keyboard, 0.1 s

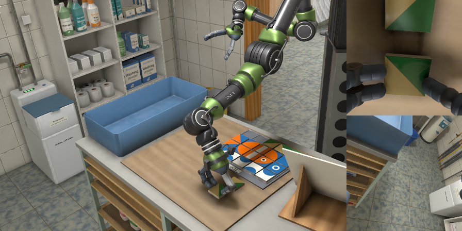R 158 619 1819, -79 50 -34, -60 -58 55, 126, tips 0 -75 146, 12 74 147, -12 74 147. L 64 785 924, 1 100 -2, 61 -2 -79, 36, tips 0 27 129, 12 -26 131, -12 -26 131. Base. Camera 815, -5 48 88, 100 10 0

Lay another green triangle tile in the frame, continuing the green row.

L> d10 r7 w16 x15
